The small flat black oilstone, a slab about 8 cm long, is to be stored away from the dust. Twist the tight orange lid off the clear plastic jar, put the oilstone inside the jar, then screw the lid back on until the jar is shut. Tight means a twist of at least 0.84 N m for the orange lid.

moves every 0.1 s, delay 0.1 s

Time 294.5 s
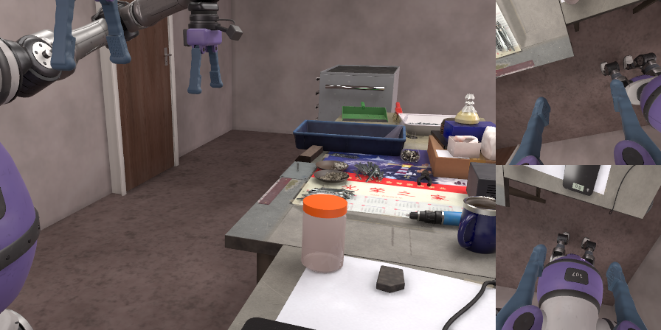C517 R450513404500600500465500406100e410472336 L477535511500600500465500406100e416500559

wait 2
L502502501499500500500
L506506502497500501500
L511510503494501501500e505515502
L515514503492501501500e507520502
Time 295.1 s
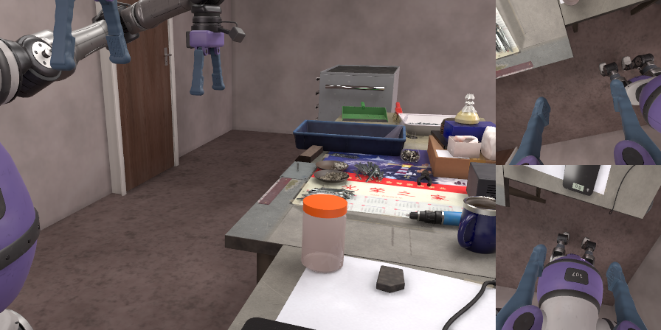C517 R450513404500600500465500406100e410472336 L480537511499600495465495407100e417503559

L518518502491502501500e510524501
L521523500491503501500e514527499
L525528497490504501500e517528498
L528532493490505502500e521530493
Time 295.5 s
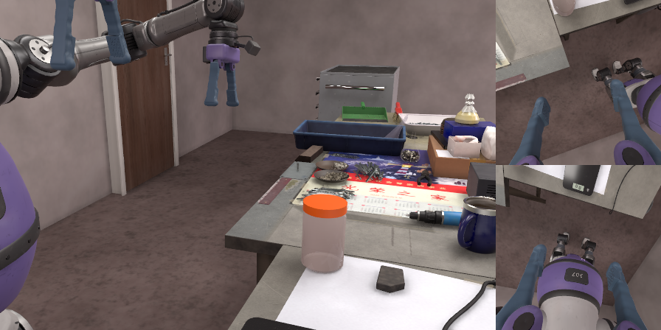C517 R450513404500600500465500406100e410472336 L489547511496598480461481410100e423515559

L530534488491507501500e526530490
L532536482492508501500e529527486
L533536477493510500500e532523481
L534534472496512499500e534518477
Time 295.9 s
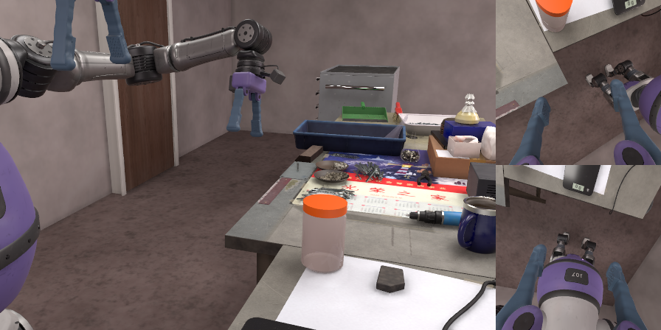C517 R450513404500600500465500406100e410472336 L505565502490594468449467421100e436527552

L533532468498513499500e535513473
L533527467501513497500e536506470
L532522467503514496500e536501467
L531516469505514495500e534495466
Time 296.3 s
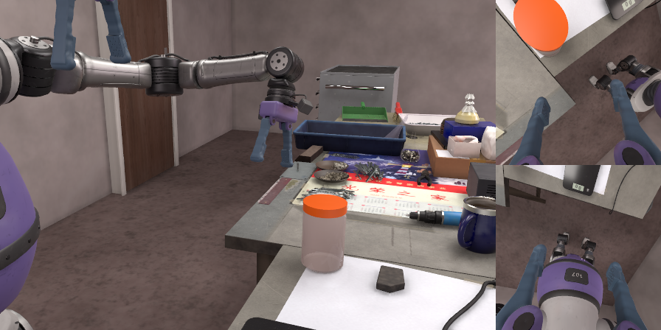C517 R450513404500600500465500406100e410472336 L517575489486595471434469431100e452531538

L531509472507514494500e530489466
L530503477508513493500e525486468
L528498482509512493500e520485470
L525494486509511493500e518484472
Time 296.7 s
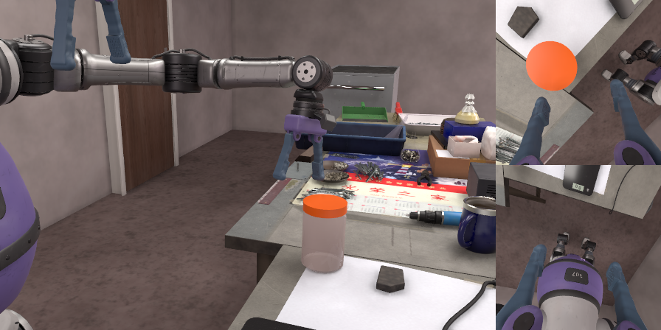C517 R450513404500600500465500406100e410472336 L530577479490598485419483444100e464525523

L522491490509509493500e513484477
L519489493508507494500e510485481
L516490496506505495500e506486484
L511493498505504496500
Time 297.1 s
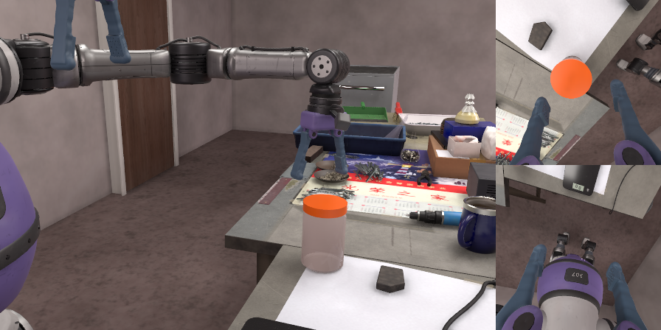C517 R450513404500600500465500406100e410472336 L539573475498600497412497452100e469519514

L506495499
hold
L500500500500500499500
hold
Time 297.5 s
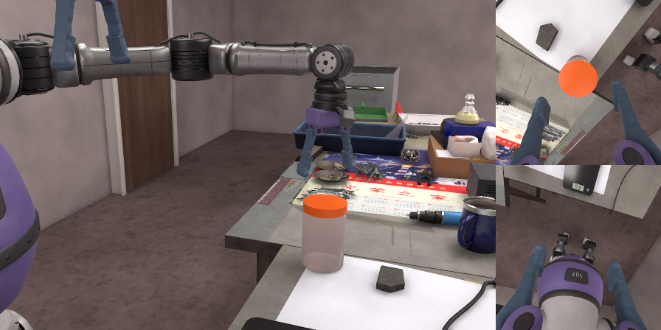C517 R450513404500600500465500406100e410472336 L541572475500600500411500454100e470518512

hold
L500511500
L500521500
L500523500
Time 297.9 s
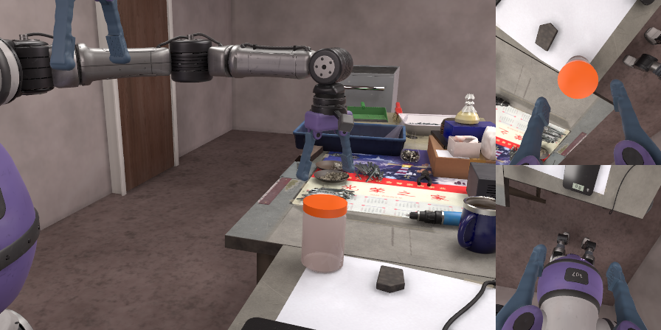C517 R450513404500600500465500406100e410472336 L540577475500600500411500454100e470520512

L500519500
L500510499
L500503499
hold
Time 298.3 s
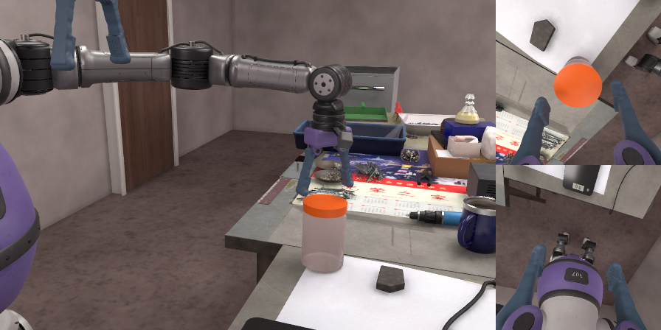C517 R450513404500600500465500406100e410472336 L541582475500600500411500454100e470522512

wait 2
L500511500
L501521500
L501522500
L501517500e500504498
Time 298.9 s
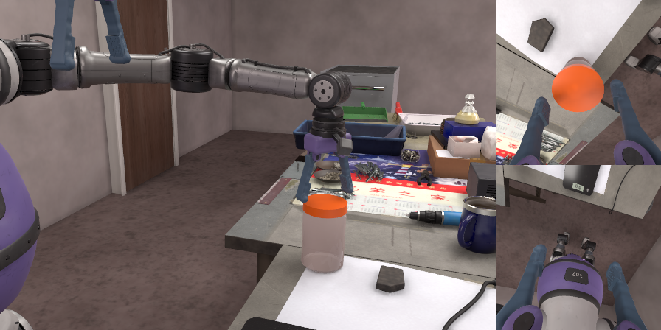C517 R450513404500600500465500406100e410472336 L541589475500600500411500454100e470525511

L500510500
hold
hold
hold
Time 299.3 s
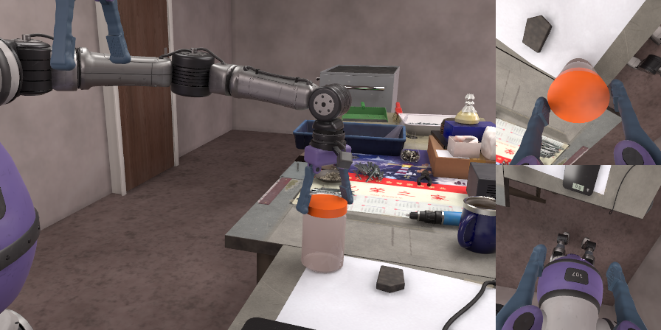C517 R450513404500600500465500406100e410472336 L541591475500600500411500454100e470525511

hold
L500500500500500500460
L500500500500500500460
L500500500500500500460
L500500500500500500460
L500500500500500500490
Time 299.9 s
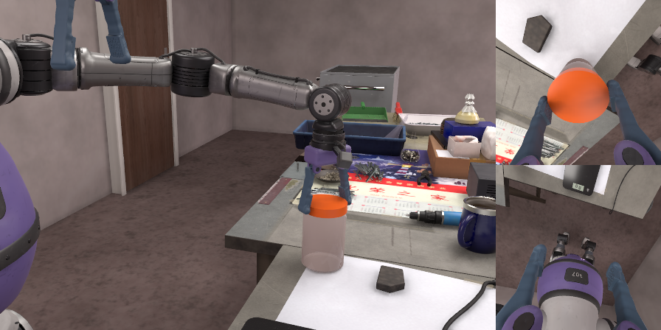C517 R450513404500600500465500406100e410472336 L541591475500600500411500454089e470525511

L500500500500500500490
L500500500500500500490
hold
hold
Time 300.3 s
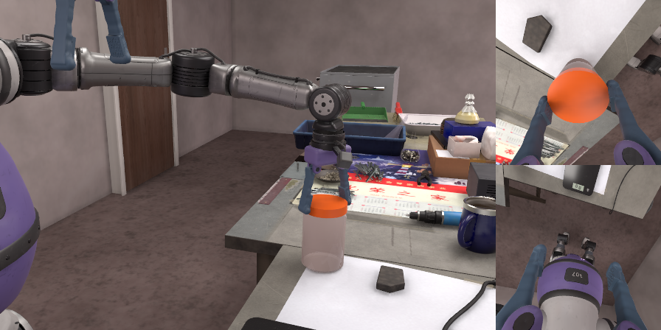C517 R450513404500600500465500406100e410472336 L541591475500600500411500454089e470525511

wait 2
R504514496507493494500 L500484500
R508529492513486487500 L498468498500503500500
R508535489516483483500 L488464485500518500500
R509536490516481481500 L477470471501534500500
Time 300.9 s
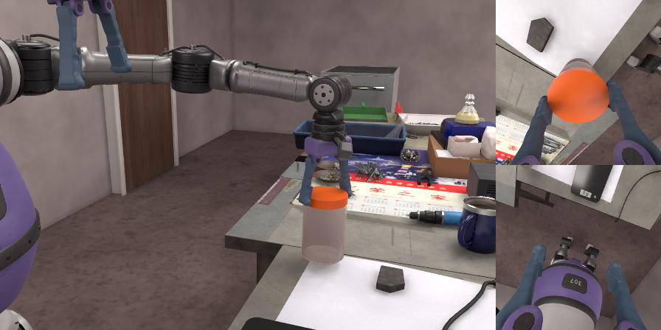C517 R453524401515597517483520403100e409480321 L539581472500600500406500465089e469521513

R509537490515481479500 L472480465500543500500e499490504
R509537490514482478500 L469489462500547501500e501491499
R509536490513484477500 L468494460500549501500
R509536489512485476500e475544463 L468494460500549501500
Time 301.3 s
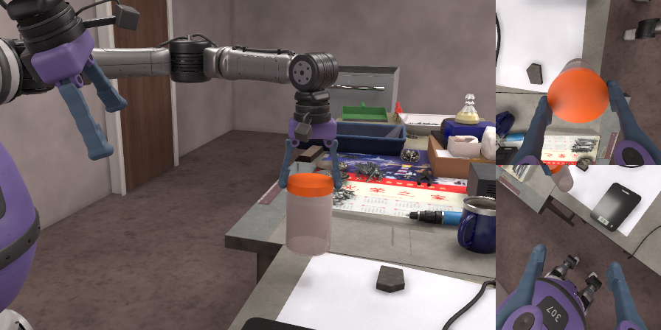C517 R457540397537582544520539410100e402500301 L525574456501600500406500534089e469518513

R509535489511486474500 L468494460500549501500
R509535490510487473500 L468494460500548500500
R509535490509488472500 L468494460499548500500e505495486
R509534489509489472500 L468494460499549501500
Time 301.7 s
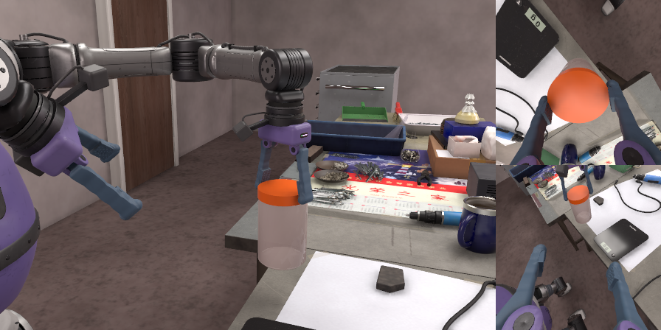C517 R460554393553559562549538422100e389521289 L513572440501600500446500584089e471517508

R509534488508491471500 L468494461500549501500
R509534488508494470500 L468494461500549500500
R508532489507495471500 L468494460500549500500e506496474
R506530489506497473500 L468494461500548501500e505494472
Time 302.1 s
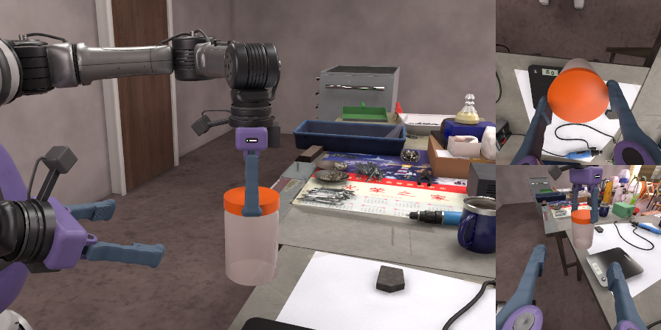C517 R464571387563521575573516434100e377545287 L496569421501600500528500596089e474516498

R505524491505499478500 L471494464500544501500
R504519494504500484500 L474495468500540500500
R502509497502500491500 L478495473499534500500
R500503499 L483497480499526501500
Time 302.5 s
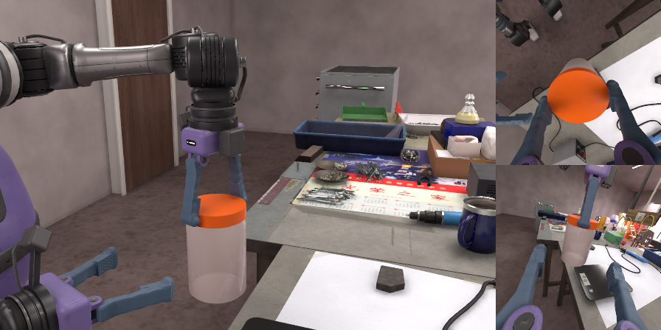C517 R466579384565501576576500435100e371560292 L485567408500600500575499567089e475515486

L491498489500514501500
L498500496500504500500
hold
hold
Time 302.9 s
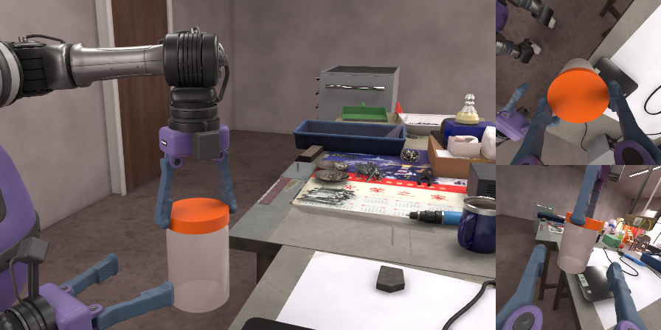C517 R466579384565500576576500435100e371560292 L482567403500600500586500552089e475515483

R509500511
R519500522
R525499530
R527500531
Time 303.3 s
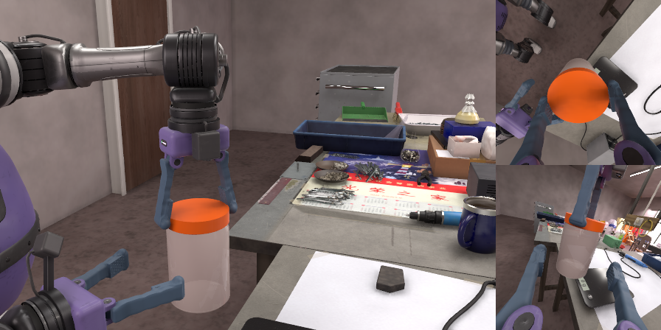C517 R473579392565500576576500435100e379564297 L482567403500600500585500552089e475515483

R524500529
R520499524
R515499518
R511500513
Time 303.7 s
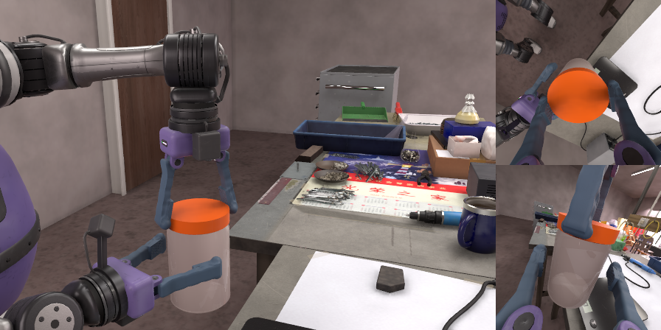C517 R482579402565500576576500435100e389567306 L482567403500600500585500552089e475515483

R506500507
hold
hold
R499500500500500500460
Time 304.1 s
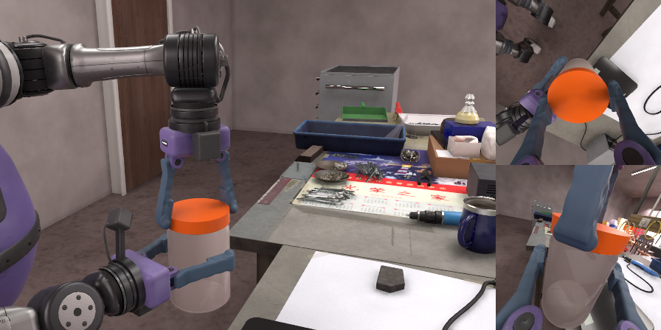C517 R484579405565500576576500435100e391568308 L482567403500600500585500552089e475515483

R500500500500500500460
R500500500500500500460
R500500500500500500460
R500500500500500500490
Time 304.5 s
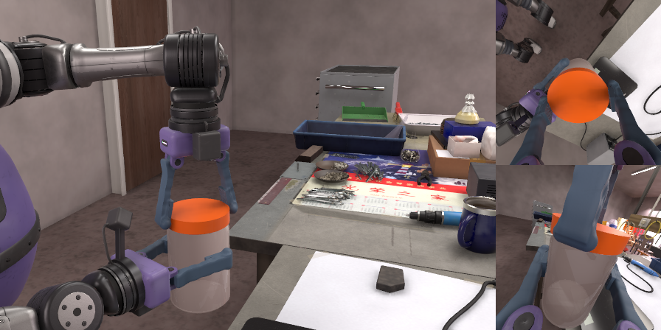C517 R484579405565500576576500435086e391568308 L482567403500600500585500552089e475515483

R500500500500500500490
R500500500500500500490
R500500500500500500490
R500500500500500500490
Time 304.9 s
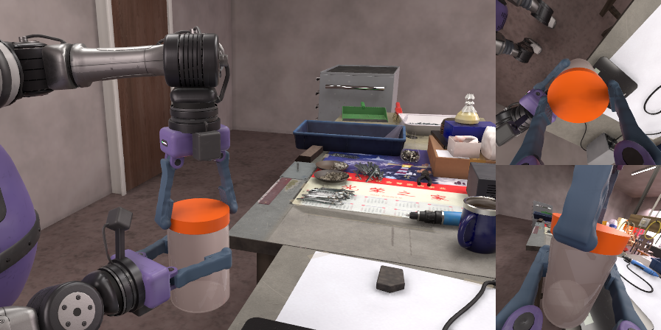C517 R484579405565500576576500435085e391568308 L482567403500600500585500552089e475515483

hold
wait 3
L500500500500487500500
L500500500500472500500
L501499500500457500500
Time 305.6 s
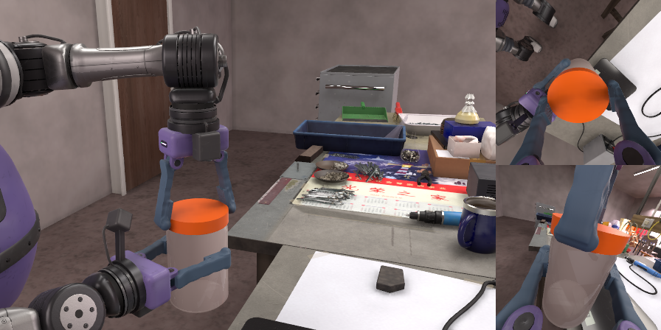C517 R483579405561500579579500439085e393564307 L482567403500600500576500564089e475515483

L501499500500447500500e500497499
L500500500500442500500
L499500500500444500500
L499500500501448500500e500497498
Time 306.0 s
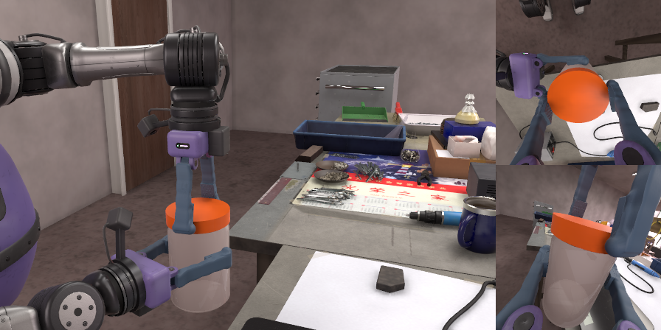C517 R484579405565500576576500435085e391568308 L482567404500600500496500600089e475515483

L500499500500449500500
R500500500500500500500 L500499500500449500500e499494500
L500500500500448500500
L500499499500449500500
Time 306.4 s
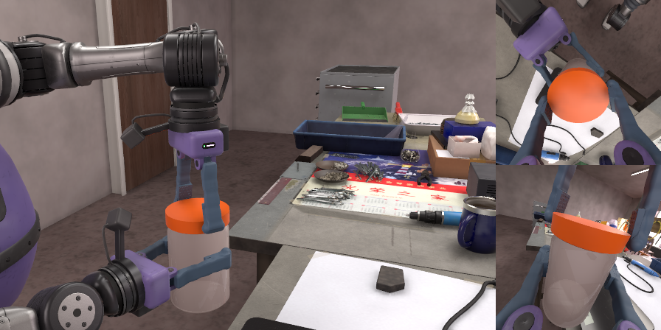C517 R484579405565500576576500435085e391568308 L482566403500600500427500568089e475513483

L500498499500449500500
L500500500500449500500e500496499
L500500500500449500500
L500500500500449500500
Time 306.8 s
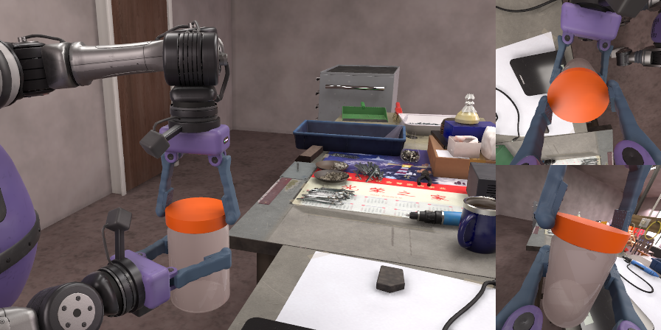C517 R484579405564500576576500436085e391568308 L482566403500600500400500508089e475512483

L500500500500449500500e500498499
L500499500500449500500
L500499500500448500500e499494501
L500500500500448500500
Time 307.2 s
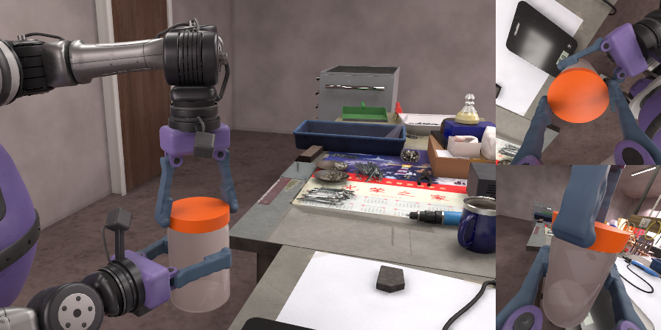C517 R484579405564500576576500436085e391568308 L482566403500600500424500436089e475511483

L500499500500449500500
L500499500500449500500e499495501
L500499500500449500500
L500499500500449500500
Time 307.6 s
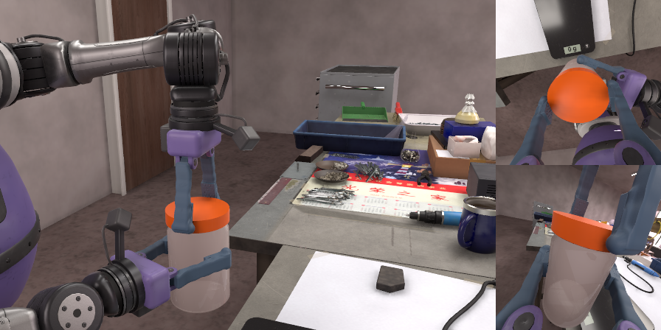C517 R484579405564500576576500436085e391568308 L482566403500600500500500400089e474509483

L500500500500448500500
L500500500500448500500e499493501
L500500500500449500500
L500499500500449500500
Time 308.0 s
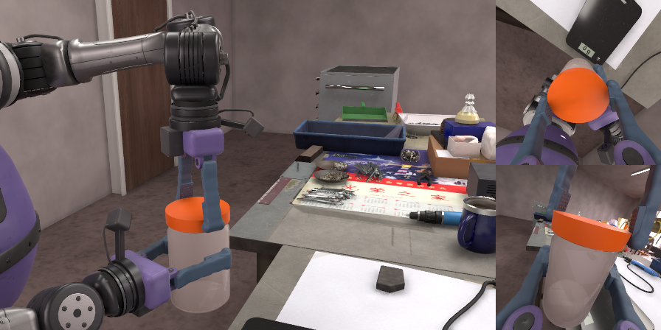C517 R484579405564500576576500436085e391568308 L482566403500600500571500429089e474507483

L500500500500450500500
L500500500500457500500e499494500
L500500500500467500500
L500499500500481500500
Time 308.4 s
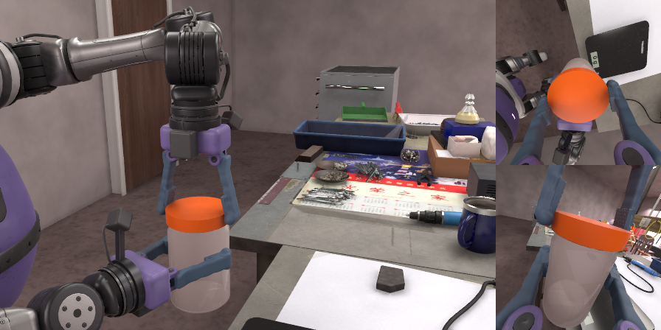C517 R484579405565500576576500435085e391568308 L482566403500600500597500476089e474505483

L500500500
hold
hold
L500500500500500500511
hold
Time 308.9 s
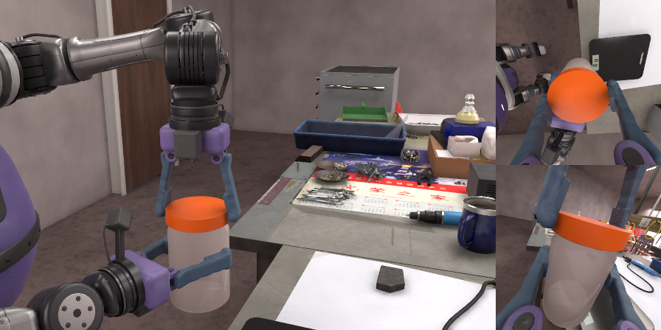C517 R484579405565500576576500435085e391568308 L482566403500600500598500482089e474505483

hold
hold
L500500500500507500500
L500500500500521500500
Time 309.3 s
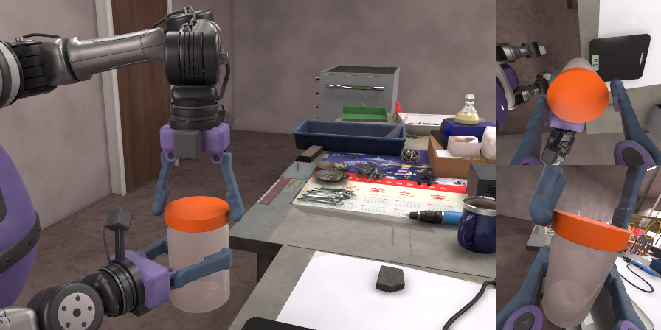C517 R484579405565500576576500435085e391568308 L482566403500600500598500480100e474506483

L500500500500535500500
L500500500500546500500
L500500500500552500500e500502500
L500500500500554500500
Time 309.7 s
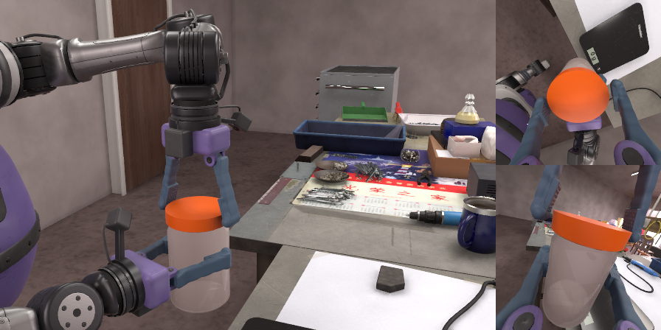C517 R484579405565500576576500435085e391568308 L482566404500600500564500423100e474507483

L500500500500555500500
L500500500500555500500e501504500
L500500500500555500500
L500500500500555500500
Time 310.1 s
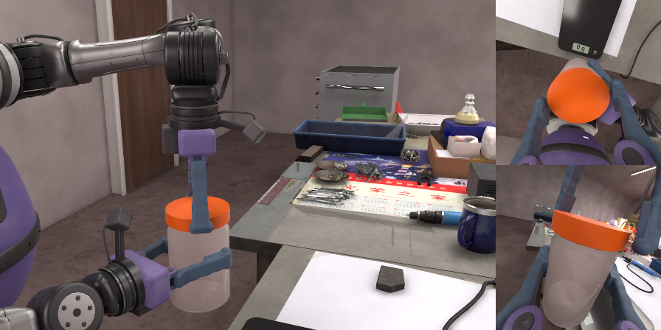C517 R484579405565500576576500435085e391568308 L482566403500600500496500400100e475509483

L500500500500555500500e500502500
L500500500500554500500
L499500500500554500500
L500500500500555500500
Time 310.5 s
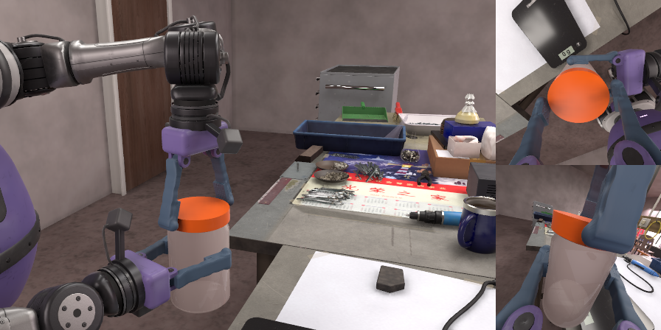C517 R484579405565500576576500435085e391568308 L482566403500600500423500436100e475511483

L500500500500555500500e500500501
L500500500500555500500
L500500500500555500500
L500501500500554500500
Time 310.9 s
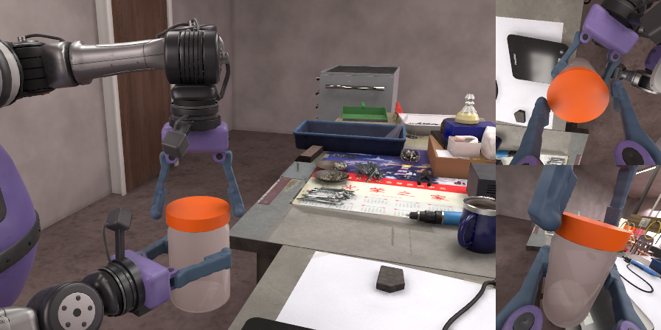C517 R484579405565500576576500435085e391568308 L482566403500600500401500514100e475513483

L500500500500554500500e500501500
L500500500500555500500
L500500500500550500500
L500500500500541500500
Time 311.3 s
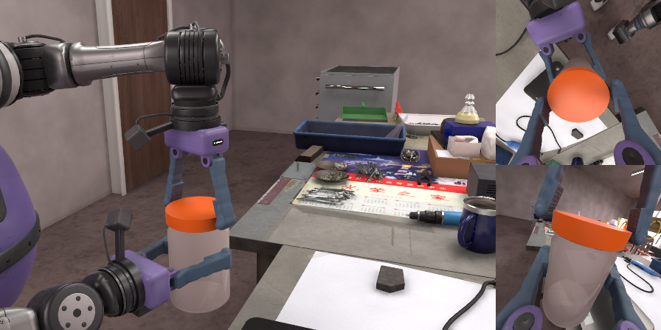C517 R484579405565500576576500435085e391568308 L482566404500600500443500582100e475514483

L500500500500527500500
L500500500500512500500e500498500
L500500500500503500460
L500499500500500500460
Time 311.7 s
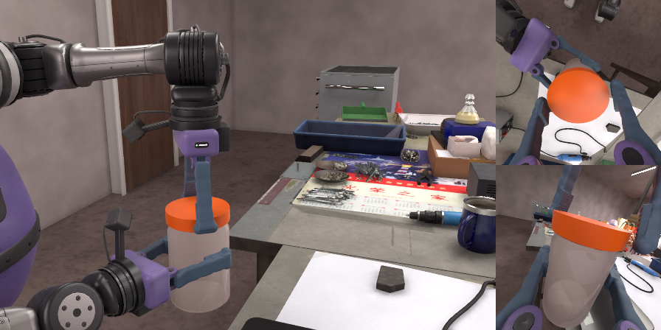C517 R484579405565500576576500435085e391568308 L482566403500600500474500596098e475514483

L500500500500499500460
L500500500500499500490
L500500500500500500490
L500500500500500500490
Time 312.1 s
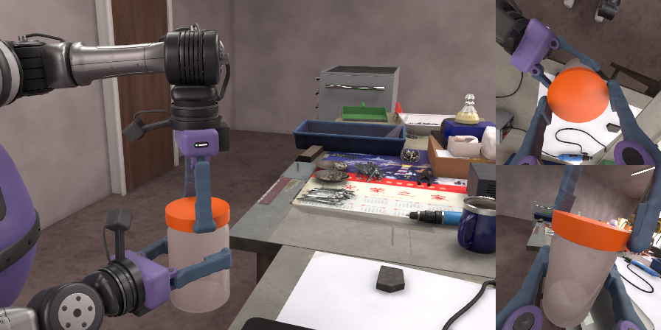C517 R484579405564500576576500436085e391568308 L482566404500600500473500596090e475514483

L500500500500492500500
L500500500500479500500
L500500500500465499500
L500499500500454499500e499495502
